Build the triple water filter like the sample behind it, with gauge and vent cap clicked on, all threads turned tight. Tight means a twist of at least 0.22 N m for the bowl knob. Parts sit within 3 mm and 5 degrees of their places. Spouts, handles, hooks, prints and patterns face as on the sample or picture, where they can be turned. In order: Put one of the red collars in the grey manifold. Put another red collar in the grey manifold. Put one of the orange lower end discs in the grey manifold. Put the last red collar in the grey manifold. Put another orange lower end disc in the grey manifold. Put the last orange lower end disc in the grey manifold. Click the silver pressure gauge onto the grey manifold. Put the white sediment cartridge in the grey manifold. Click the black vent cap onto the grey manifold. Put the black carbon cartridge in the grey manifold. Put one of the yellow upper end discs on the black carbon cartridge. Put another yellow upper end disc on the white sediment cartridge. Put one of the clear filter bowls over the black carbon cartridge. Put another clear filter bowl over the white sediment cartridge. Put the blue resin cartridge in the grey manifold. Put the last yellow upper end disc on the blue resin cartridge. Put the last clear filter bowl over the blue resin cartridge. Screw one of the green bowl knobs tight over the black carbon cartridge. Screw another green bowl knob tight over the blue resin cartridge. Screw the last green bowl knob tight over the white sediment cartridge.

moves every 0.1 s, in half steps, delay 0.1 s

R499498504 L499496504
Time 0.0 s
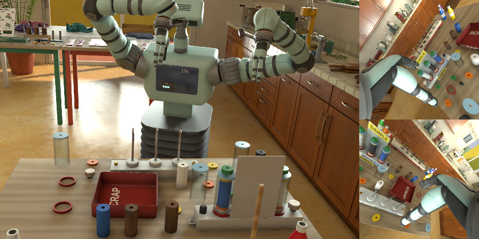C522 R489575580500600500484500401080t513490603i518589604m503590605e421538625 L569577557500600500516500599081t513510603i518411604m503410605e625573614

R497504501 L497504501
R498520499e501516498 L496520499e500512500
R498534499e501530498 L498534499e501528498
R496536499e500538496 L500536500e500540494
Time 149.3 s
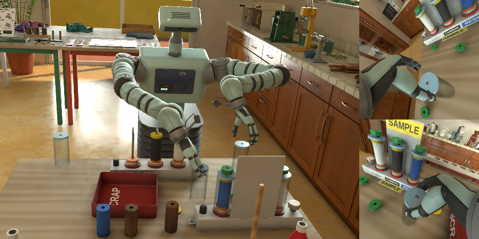C522 R527650523550587505511500401050t513506605i520569605m506570605e454607601 L570642573500600500431500573070t513502605i520419606m506420606e611595638

R495484507
R492462510t501526495i499487498m500486497
R482440519
R468424533
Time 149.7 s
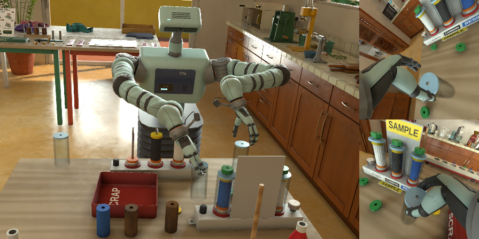C522 R526645524550587505511500401048t513508605i520568605m506570605e450603601 L570642573500600500431500573070t513502605i520419606m506420606e611595638

R458418544
R451420550
R451422552
R449424551e435450520
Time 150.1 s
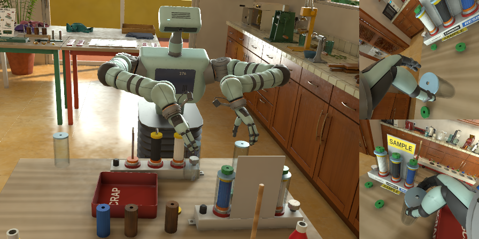C522 R517629533550587504510499401048t513508604i520568605m506570605e432591602 L570642573500600500431500573070t513502605i520419606m506420606e612595638

R448426553
R447426555
R447430557
R447430557
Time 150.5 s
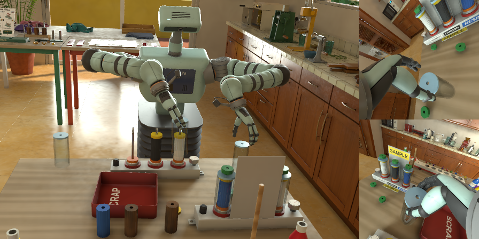C522 R506613544550587504510499401048t513508604i520568605m506570605e417581609 L570642573500600500431500573070t513502605i520419606m506420606e611595638

R445434556
R442438559
R447458557
R456492548
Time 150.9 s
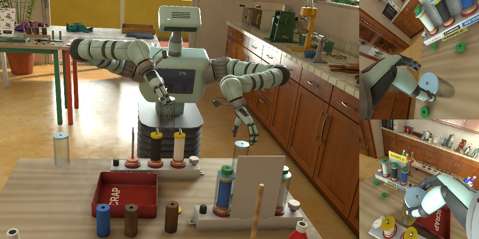C522 R493600556550586504510499401048t513508604i520568605m506570605e404575618 L569642573500600500431500573070t513502605i520419606m506420606e611595638

R470518529
R487530512
R499524504
R501510503
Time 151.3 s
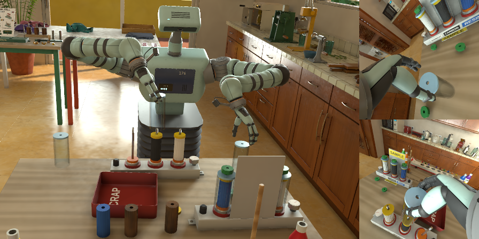C522 R488605561550587505510499401048t513508604i520568605m506570605e399577621 L569642573500600500431500573070t513502605i520419606m506420606e611595638

hold
hold
hold
hold
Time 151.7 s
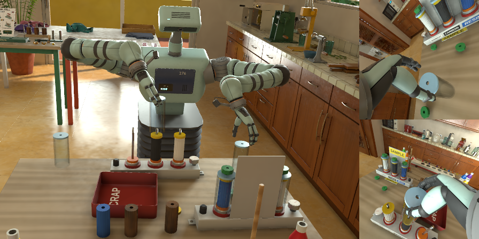C522 R488606561550587505511500401048t513508604i520568605m506570605e399578621 L569642573500600500431500573070t513502605i520419606m506420606e611595638

R502496501
hold
R502496501
hold
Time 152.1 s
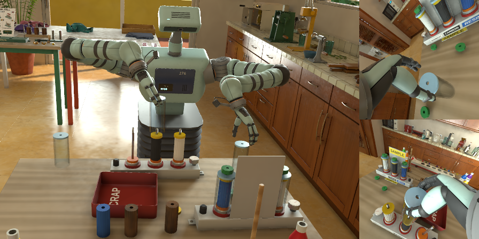C522 R488606561550587505511500401048t513508604i520568605m506570605e400578620 L569642573500600500431500573070t513502605i520419606m506420606e611595638

hold
R501514503502500505500
R503534503504500508500
R504554501
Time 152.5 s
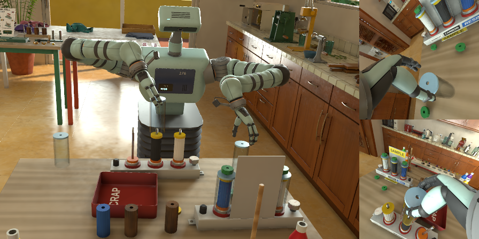C522 R488608561548588506511501401048t513508604i520568605m506570605e401578619 L569642573500600500431500573070t513502605i520419606m506420606e611595638

R501566503499500502500t503525496e502522490
R499570504
R499568502
R501554503
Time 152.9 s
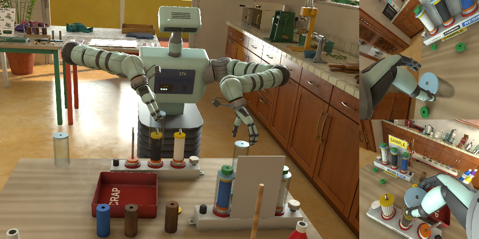C522 R489624561546588506511501401048t514508605i520568605m506569605e400584617 L569642573500600500431500573070t513502605i520419606m506420606e611595638

R500538504
R500518504
hold
R499498502t500526495m499487497
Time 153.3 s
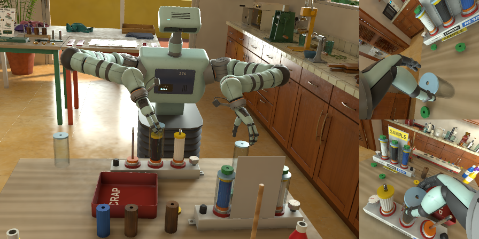C522 R489631561546588506511501401048t514508605i520568605m506569605e400587617 L569642573500600500431500573070t513502605i520419606m506420606e611595638

hold
hold
R499496502
R499500502
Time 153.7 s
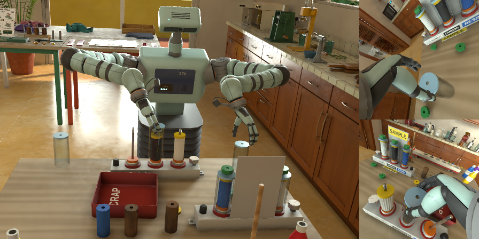C522 R489632561546588506511501401048t513508604i520568605m505569605e400587617 L569642573500600500431500573070t513502605i520419606m506420606e611595638

R499504502
R499504502
R499506502
R499506504
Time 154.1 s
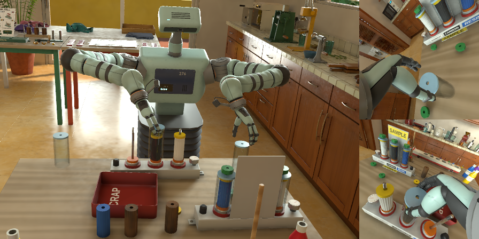C522 R489633561546588506511501401048t513508604i520568605m505569605e400588616 L569642573500600500431500573070t513502605i520419606m506420606e611595638

R499506504
R499506502
R499508502
R499506502
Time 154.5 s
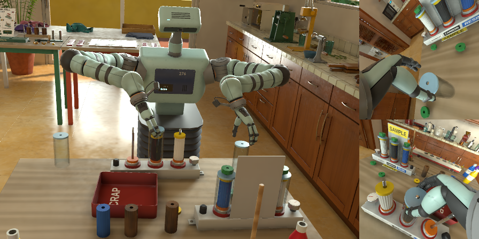C522 R489635561546588506511501401048t513508604i520568605m505569605e400589616 L569642573500600500431500573070t513502605i520419606m506420606e611595638

R501502503
hold
hold
hold
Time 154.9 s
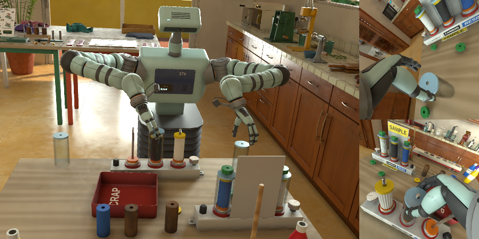C522 R489637561546588506511501401048t513508604i520568605m505569605e400589616 L569642573500600500431500573070t513502605i520419606m506420606e611595638

R499502502 L502512507
R499510502t500519497i499490499m500490498 L502528511t500498500i500501500m500502500
Rt500507500i500497500m500496500 L501534509t500495500i500503500m500504500
Rt500499500i500501500m500501500 L501530503m500504500
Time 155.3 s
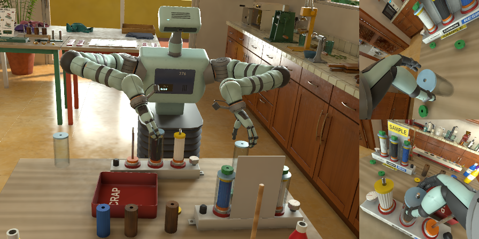C522 R489637561546588506511501401049t514507604i520568605m505570605e400590616 L570648574500600500431500573067t513500605i520421606m506421606e612598638

Rt500499500i500501500m500501500 L500516500t500496500i500503500m500505500
Rt500499500i500502500m500502500 L499504502t500496500i500503500m500505500
R500500504t500498500i500502500m500502500 Lt500496500m500505500
Rt499495500i500506500m500506500 Lt500496500i500503500m500505500
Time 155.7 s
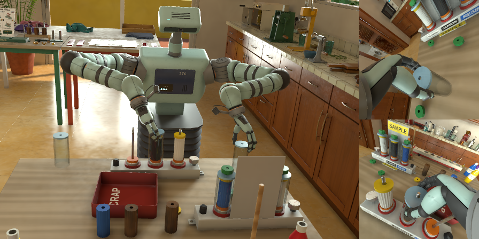C522 R489638561546588506511501401053t514505604i520570605m505572605e400590616 L570650574500600500431500573057t513495605i520424606m506427606e612599638

Rt499491500i500510500m500510500 Lt500496500i500503500m500505500
R499492502t499493500m500508500 Lt500496500m500505500
R497472501t500497500m500504500 Lt500501500i500503500m500500499
R493452497500502500500t500504500i499496500m500496500 Li500503500
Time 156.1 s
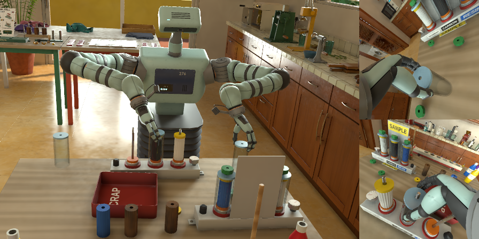C522 R488636561546588506511502401070t513497604i521580605m505581605e400589616 L570650574500600500431500573053t513494605i520427606m505430606e612599638

R468458471500508500500t500505500i499494500m500495500 Li500503500
R445474441501514498500t500505500i500494500m500495500 L499492502i500504500
R439490424499516497500t500505500i500496500m500495500 L494474500
R442500416498516499500t500505500m500496500e511510489 L484450498t500496500i500500499m500501500
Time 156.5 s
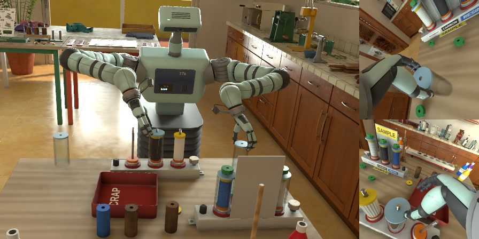C522 R479630549548588502502502400059t513503604i520573605m505575605e398588618 L569648574500600500431500573053t513495605i520431606m505429605e612598638

R445506413498516499500i500497500m500498500e519510484 L463430497t500486499i500504499m500506499
R449508413496516499500t500512500i500493500m500495500 L443422493t501476497i499509499m500511498
R449514413498516499500t500502500i500498500m500499500 L432422494t502475495i499512499m500514498
R452520412498518499500t500499500i500501500 L428424492t500502500i500502500m500501501
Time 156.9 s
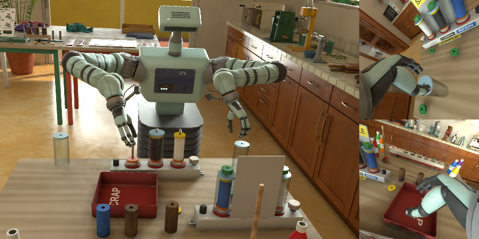C522 R467633528548587497490502400045t513511605i520568605m505570605e403592613 L558632572500600500431500573024t514475603i519439605m505439603e603588633

R455522410496518499500 L424426491t499505502i501503501m500502502
R456526413496518499500 L423428490t499505503i501502501m500502502
R460530419498516499500i500501500 L423430490t499499501m500504501e426464475
R465534429497516501500 L422430492t500496500i500505500m500505500e423472478
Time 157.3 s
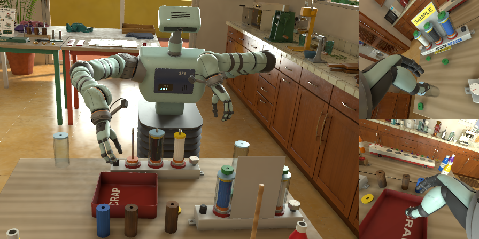C522 R457639508549587490478501402051t513507605i520571605m505572605e415600606 L541617569500600500431500573024t513479605i520442605m505442605e588577627

R477538453497512501500 L422434492t500495500i500506500m500505500e417472482
R489532477497508501500 L420436491m500505500
R498518493497506501500 L415440492t500496500i500506500m500505500
R501502503 L415448492t500496500i500506500m500505500
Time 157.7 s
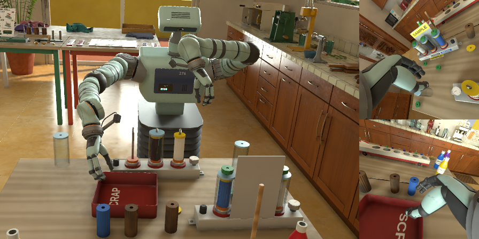C522 R454646500548587487472501404051t513507605i520571605m505572605e426606602 L522603566500600501431500573014t513474605i520448606m505447605e568569625

L426476492t500496500i500506500m500505500
L443506493t500496500i500506500m500505500
R504498506 L471526498t500495500i500506500m500506500
L496532500t500495500i500505500m500506500
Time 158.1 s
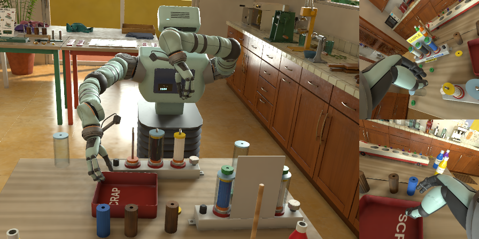C522 R453646500548587486472500404051t513507605i520571605m505572605e426606602 L509603564501600501431500573003t513469605i520455606m506454606e554570624

L503520503t499495500i500504499
Lt500496499m500501499
Lt501490496i498506498m499505497
Lt502482492i497509496m499509495
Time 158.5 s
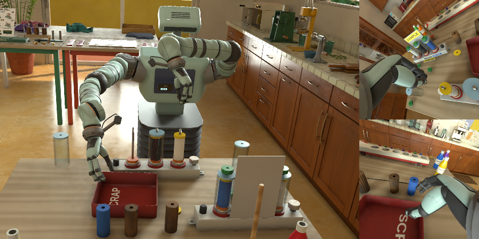C522 R454646500548587486472500404051t513507605i520571605m505572605e426606603 L509606564500600500431500573000t513465604i520458605m505457605e555571623

Lt502481491i497510495m499510495
Lt501491497i498506498m500505498
R504496508 L506498502t500499500i499501499m499500500
R505494510 L509498504t500501500i499501500m499499501
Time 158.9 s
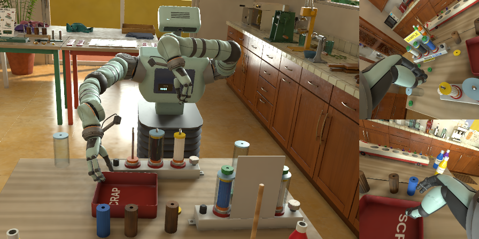C522 R454646500548587486472500404051t513507605i520571605m505572605e425606603 L509606564500600500431500573000t513464604i520458605m506459604e555571623

R505494510 Lt500499499m499500500
hold
hold
L505498504
L522502508t500502500i501497501m500496501
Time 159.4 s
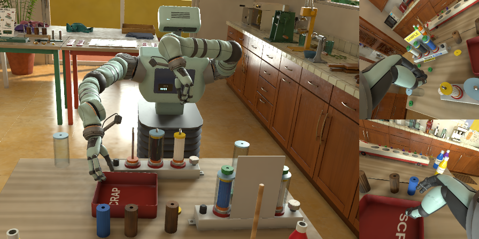C522 R454646501548587486471500404051t513507605i520571605m505572605e425605603 L510606564500600500431500573000t513465604i520458605m505459605e556571623

L545508511t500518502i503482503m501480503e547514494
L570518513t500533501i502466501m500467502
L585530517t500534500i501468500m500467500
L589534518i500475498m500477498
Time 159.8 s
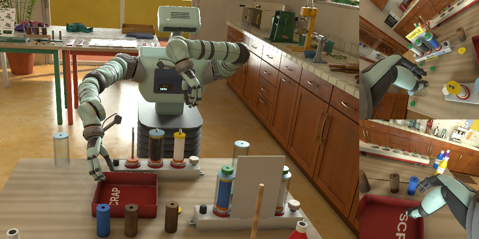C522 R454646501548587486472500404051t513507605i520571605m505572605e424606603 L521610566500600500432500573036t513485606i522439609m506436608e572573624

L587536518i498485497m500489498
L585538517i498491497e581538513
L586538515i499494497
L586540515
